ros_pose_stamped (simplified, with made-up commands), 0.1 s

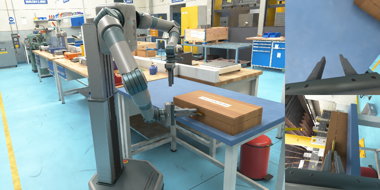R 534 -167 61, 94 35 1, 1 1 -100, 9. L 314 307 97, 0 0 -100, -2 -100 0, 56. Base. Camera 647 -1447 566, -30 91 -30, 95 29 -5
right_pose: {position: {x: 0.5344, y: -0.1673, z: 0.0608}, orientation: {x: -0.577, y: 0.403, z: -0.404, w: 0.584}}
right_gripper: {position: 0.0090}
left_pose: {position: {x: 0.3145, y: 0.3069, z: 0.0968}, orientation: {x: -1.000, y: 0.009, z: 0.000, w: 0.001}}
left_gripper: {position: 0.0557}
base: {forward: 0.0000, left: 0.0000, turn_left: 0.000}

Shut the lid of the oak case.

right_pose: {position: {x: 0.5344, y: -0.1669, z: 0.0610}, orientation: {x: -0.575, y: 0.405, z: -0.402, w: 0.586}}
right_gripper: {position: 0.0320}
left_pose: {position: {x: 0.3142, y: 0.3069, z: 0.0969}, orientation: {x: -1.000, y: 0.009, z: -0.001, w: 0.000}}
base: {forward: -0.0001, left: 0.0001, turn_left: 0.000}
